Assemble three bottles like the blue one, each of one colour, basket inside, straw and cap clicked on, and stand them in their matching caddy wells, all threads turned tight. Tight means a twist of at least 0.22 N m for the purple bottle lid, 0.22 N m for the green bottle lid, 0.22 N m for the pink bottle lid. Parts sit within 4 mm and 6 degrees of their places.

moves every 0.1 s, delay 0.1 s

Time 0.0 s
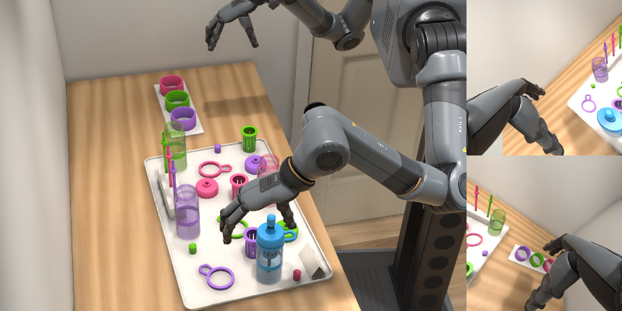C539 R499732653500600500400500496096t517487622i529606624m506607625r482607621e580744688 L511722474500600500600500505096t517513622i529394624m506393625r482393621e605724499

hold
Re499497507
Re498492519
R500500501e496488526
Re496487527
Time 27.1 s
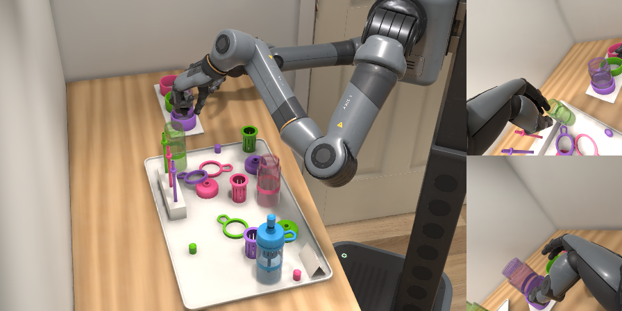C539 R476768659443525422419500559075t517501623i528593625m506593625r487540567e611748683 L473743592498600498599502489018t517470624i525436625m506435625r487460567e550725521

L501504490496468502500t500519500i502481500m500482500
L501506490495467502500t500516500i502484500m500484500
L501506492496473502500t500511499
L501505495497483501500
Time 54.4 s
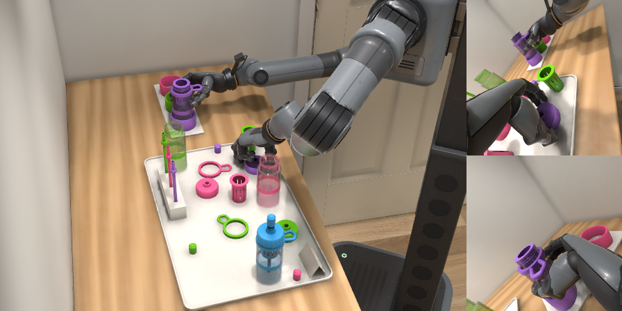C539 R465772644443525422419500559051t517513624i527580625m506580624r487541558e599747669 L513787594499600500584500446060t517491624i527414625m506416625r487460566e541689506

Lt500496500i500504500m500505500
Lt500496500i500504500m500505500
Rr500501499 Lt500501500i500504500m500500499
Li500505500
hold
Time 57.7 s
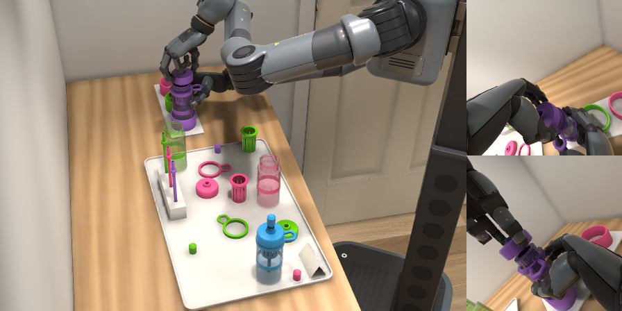C539 R465772644443525422420500559051t517513624i527580625m506580625r486543557e599747669 L463748641500600499588500547051t517488623i526421625m506420624r486457556e509698565

L500500500500500501500
L499500500500500500500
L497501499502500496500
L495501498504500492500
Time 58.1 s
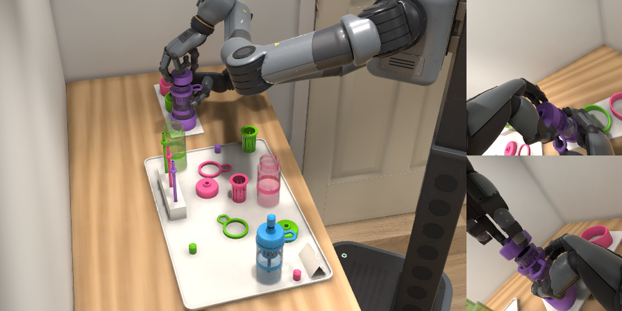C539 R465772644443525422419500559051t517513624i527580625m506580625r486543557e599747670 L463748641500600499588500547051t517488623i526421625m506420624r486457556e509698565

L494502497505500489500
L494502497505500490500
L496504498503501493500
L499505499
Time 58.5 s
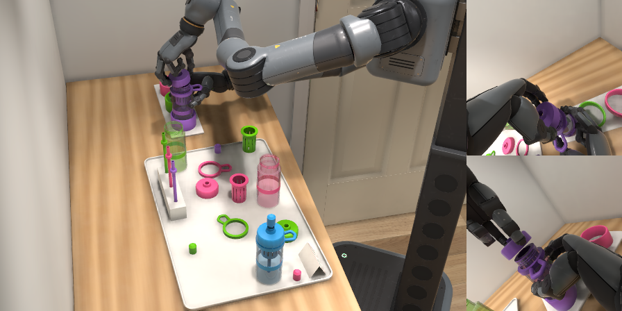C539 R465772644443525422419500559051t517513624i527580625m506580625r486543557e599747670 L461749640515599506587484546051t517488623i526421625m506420624r486457556e509698564

L502504501
L503503502
L504503502499500502500
L504503502498499504500
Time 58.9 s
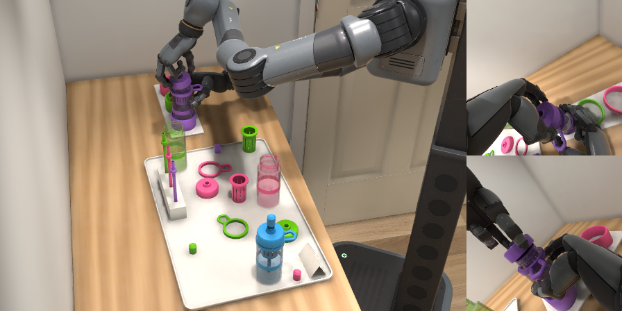C539 R465772644443525422419500559051t517513624i527580625m506580625r486543557e599747670 L461751641516599506587483546051t517488623i526421625m506420624r486457556e509699564

L504503502497499506500
L503503502496500508500
L501504501496500508500
L501505500496500507500
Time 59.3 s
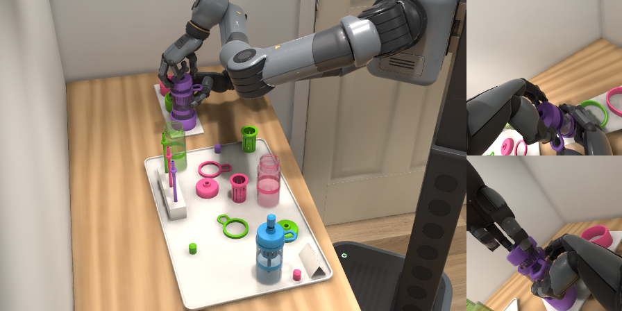C539 R465772644443525422419500559051t517513624i527580625m506580625r486543557e599747670 L462753641506600501588494547050t517488623i526421625m506420624r486457556e509700565

L500506500
L500505500
L500504500
hold
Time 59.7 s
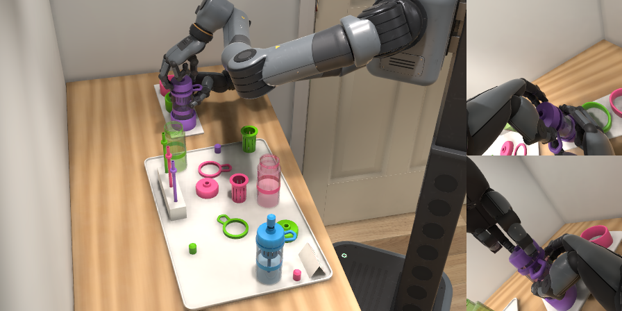C539 R465772644443525422419500559051t517513624i527580625m506580625r486543557e599747670 L462754641501600499588500547050t517488623i526421624m506421624r486457556e510700566

hold
L500500500
hold
hold
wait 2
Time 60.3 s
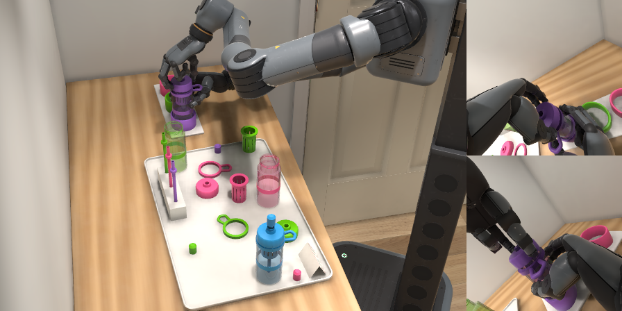C539 R465772644443525422419500559051t517513624i527580625m506580625r486543557e599747669 L462754641501600499588500547050t517488623i526421624m506421624r486457556e510700566

Rt504530494
L500501500500507500500
L500501501501520500500
L501502500501533499500
L501502499501545499500
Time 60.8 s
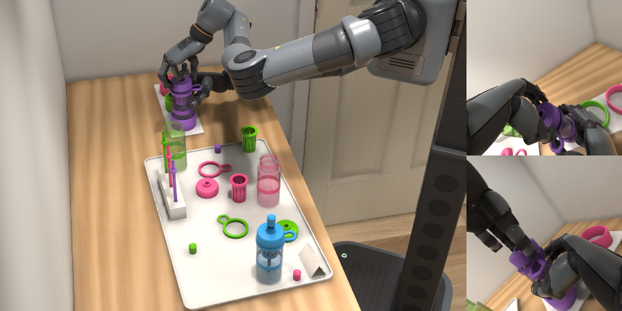C539 R465772644443525422420500559051t518513624i527580625m506580625r486543557e599747669 L462754641501600499594500535050t517488623i526422624m506421624r486457556e510700563

L502502499501551499500
L502502499501553499500
L501502499501554499500
L501502499501554499500
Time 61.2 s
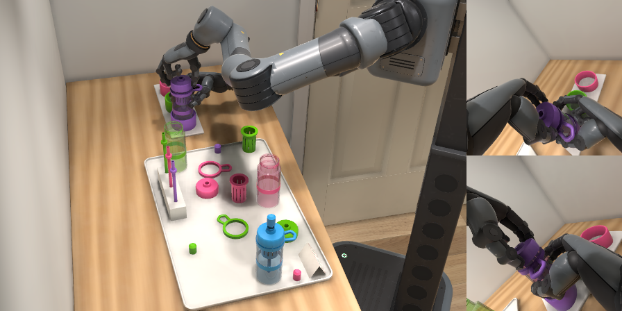C539 R465772644443525422420500559051t518513624i527581625m506580625r486543557e599747670 L462754641501600498594498466050t517488623i526422624m506421624r486457556e511695547

L500502498501553499500
L499502498501551498500
L499502498502549496500
L499502498501552498500
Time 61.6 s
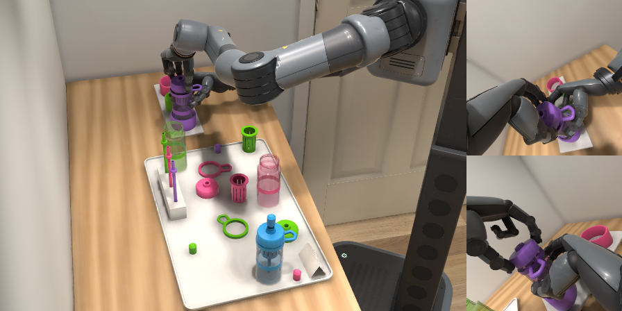C539 R465772644442525422420500559051t518513624i527581625m506580625r486543557e599747669 L463754641501600498543498410050t518488623i526422624m506421624r486457556e511686542

L499502499501557500500
L499502499501557500500
L499502499501555499500t499483498m500508499
L499502499500554499500
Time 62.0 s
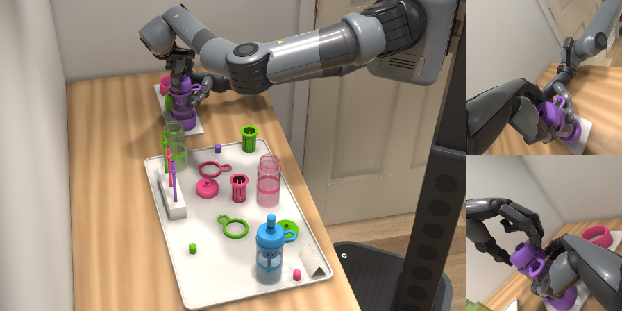C539 R465772644442525422420500559050t518514624i527581625m506580625r486543557e599747669 L463754640501600499466499406050t518488623i526421624m506421624r486457556e508689554

Rt501529494 L499502500500554499500
L502500507501555500500
L501501501500536499500
L500501498498514499500
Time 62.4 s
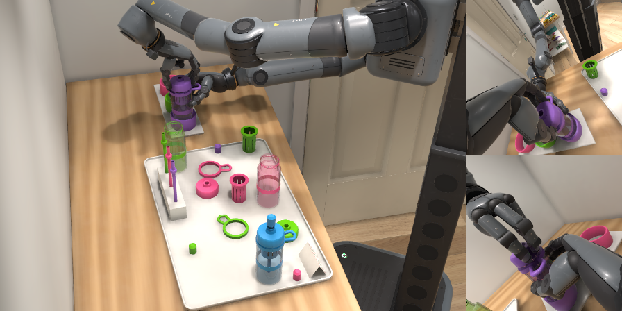C539 R465772644442525422420500560050t519514624i527581625m506580625r486543557e599747669 L462754641501600500409501459051t518488623i526421624m506420624r486457556e509689586

hold
hold
L500502498
L500500501500500500500
